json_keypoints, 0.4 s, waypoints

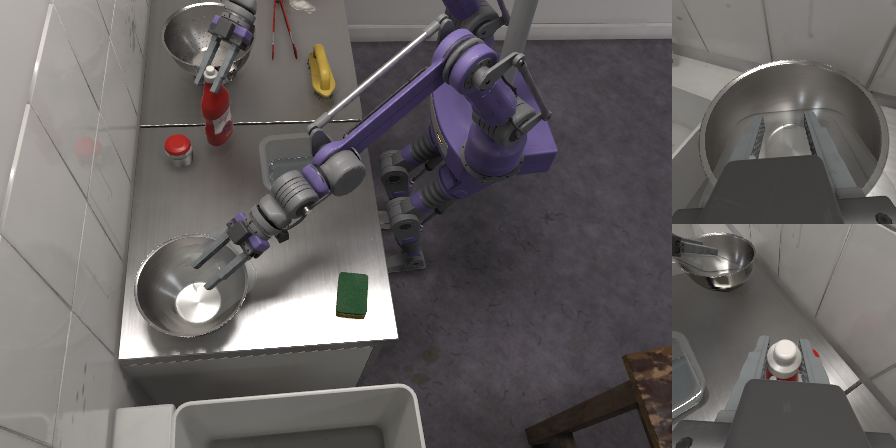R 648 156 229, 47 67 -57, 82 -57 0, 30. L 661 559 128, 76 40 -51, 47 -88 0, 42. Camera 530 1030 1129, -12 -49 -86, -99 10 8
{"right": {"points": [592.0, 75.8, 298.3, 628.0, 170.6, 229.5, 669.0, 141.8, 229.5]}, "left": {"points": [570.1, 510.9, 189.5, 675.5, 531.8, 127.8, 646.6, 586.4, 127.8]}}

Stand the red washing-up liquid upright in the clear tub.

{"right": {"points": [553.3, 99.9, 383.1, 604.8, 185.7, 316.2, 621.4, 173.7, 316.6]}, "left": {"points": [500.7, 520.3, 237.4, 606.2, 541.2, 175.7, 577.2, 595.8, 175.6]}}
